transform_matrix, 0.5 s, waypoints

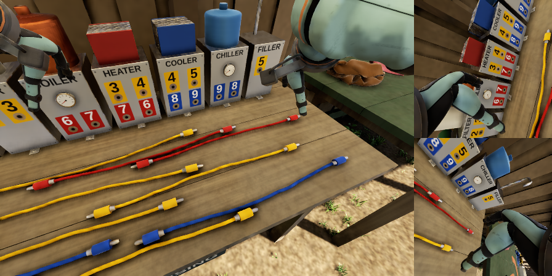R 573 -182 190, 5 -34 -94, 100 0 5, 81, tips 13 -10 103, 18 89 104, 3 90 105. L 533 276 230, 4 34 -94, -100 -1 -5, 81, tips 13 10 103, 18 -89 104, 3 -90 105. Base. Head 0 27. Camera 251 1 391, 70 0 -71, 0 -100 0
right matrix: 0.016 0.999 0.049 0.573 0.940 0.001 -0.340 -0.182 -0.339 0.052 -0.939 0.190; gripper: 0.081; thumb: 0.013 -0.010 0.103; index: 0.018 0.089 0.104; middle: 0.003 0.090 0.105
left matrix: 0.022 -0.999 0.045 0.533 -0.940 -0.006 0.340 0.276 -0.340 -0.050 -0.939 0.230; gripper: 0.081; thumb: 0.013 0.010 0.103; index: 0.018 -0.089 0.104; middle: 0.003 -0.090 0.105
base: 0.000 0.000 0.000
head: 0.001 0.473

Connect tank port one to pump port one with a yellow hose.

right matrix: 0.000 0.999 0.053 0.589 0.940 0.018 -0.340 -0.174 -0.340 0.050 -0.939 0.159; gripper: 0.064; thumb: 0.013 0.004 0.105; index: 0.018 0.075 0.106; middle: 0.003 0.077 0.105
left matrix: 0.035 -0.999 0.040 0.533 -0.940 -0.019 0.342 0.271 -0.340 -0.050 -0.939 0.185; gripper: 0.064; thumb: 0.013 -0.004 0.105; index: 0.018 -0.075 0.106; middle: 0.003 -0.077 0.105
head: 0.002 0.474
